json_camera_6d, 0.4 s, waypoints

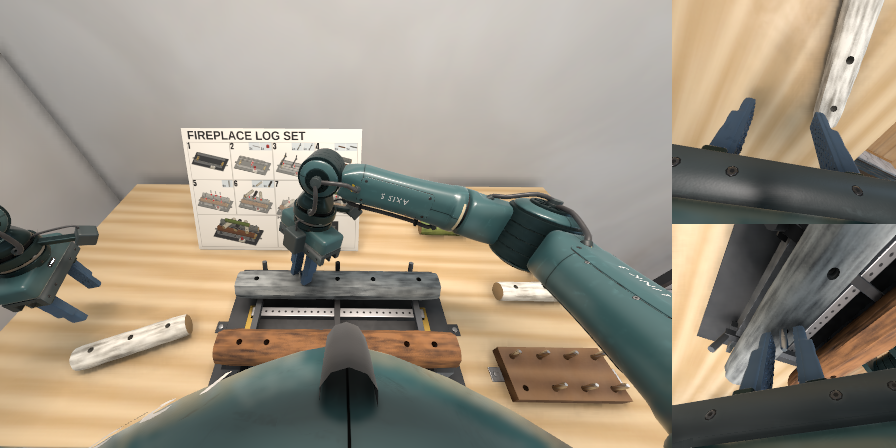R -66 94 484, -22 82 53, 70 51 -49, 20. L -464 137 461, 0 69 72, 27 70 -66, 58. Base. Head 2 46. Camera 528, 0 -70 -72
{"right": {"position": [-0.066, 0.094, 0.484], "rotation": [0.676, -0.262, 0.689, 0.702, 0.514, -0.493], "gripper": 0.020}, "left": {"position": [-0.464, 0.137, 0.461], "rotation": [0.964, -0.195, 0.183, 0.267, 0.698, -0.664], "gripper": 0.058}, "base": [0.000, 0.000, 0.000], "head": [0.034, 0.802]}

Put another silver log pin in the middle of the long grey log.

{"right": {"position": [-0.036, 0.074, 0.448], "rotation": [0.676, -0.259, 0.690, 0.702, 0.514, -0.494], "gripper": 0.024}, "left": {"position": [-0.464, 0.137, 0.461], "rotation": [0.965, -0.192, 0.178, 0.262, 0.702, -0.662], "gripper": 0.058}, "base": [0.000, 0.000, 0.000], "head": [0.035, 0.802]}
